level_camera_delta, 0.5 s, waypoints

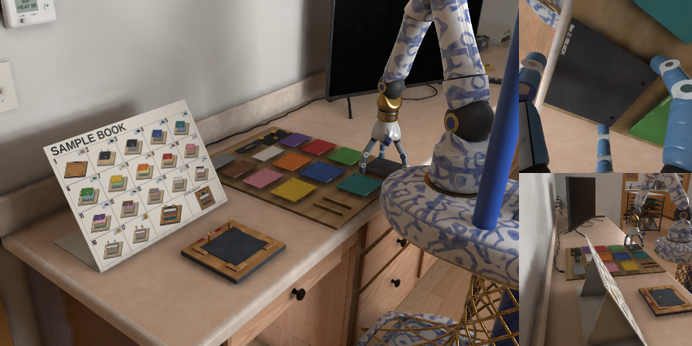R 379 705 1463, 0 100 0, -78 0 63, 131, tips 0 -82 147, 61 31 149, -62 32 149. Base. Camera 1492, 0 45 89, 100 -1 0

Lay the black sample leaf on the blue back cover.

R500462500500500500485t500499500i485498502m513499502 B500500500
